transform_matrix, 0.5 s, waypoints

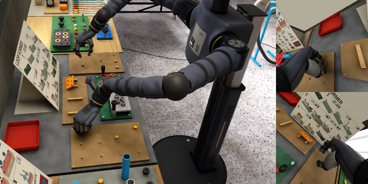R 622 -237 112, 0 0 -100, 99 16 0, 32, tips 15 24 124, 24 70 125, 7 71 125, -10 40 66, -21 39 60. L 659 228 16, 0 0 -100, -87 -50 0, 14, tips 15 -27 124, 15 -68 125, 6 -43 74, -10 -41 66, -21 -39 60. Base. Camera 685 1108 890, -21 -77 -60, -97 21 8
right matrix: -0.164 0.986 -0.001 0.622 0.986 0.164 -0.002 -0.237 -0.001 -0.001 -1.000 0.112; gripper: 0.032; thumb: 0.015 0.024 0.124; index: 0.024 0.070 0.125; middle: 0.007 0.071 0.125; ring: -0.010 0.040 0.066; little: -0.021 0.039 0.060
left matrix: 0.495 -0.869 0.001 0.659 -0.869 -0.495 0.004 0.228 -0.003 -0.003 -1.000 0.016; gripper: 0.014; thumb: 0.015 -0.027 0.124; index: 0.015 -0.068 0.125; middle: 0.006 -0.043 0.074; ring: -0.010 -0.041 0.066; little: -0.021 -0.039 0.060
base: 0.000 0.000 0.000

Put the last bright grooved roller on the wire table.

right matrix: -0.164 0.986 -0.001 0.622 0.986 0.164 -0.002 -0.237 -0.002 -0.001 -1.000 0.112; index: 0.025 0.071 0.125; middle: 0.007 0.072 0.126; little: -0.021 0.039 0.059
left matrix: 0.495 -0.869 0.001 0.659 -0.869 -0.495 0.004 0.228 -0.002 -0.003 -1.000 0.016; gripper: 0.009; thumb: 0.015 -0.028 0.124; index: 0.015 -0.065 0.125
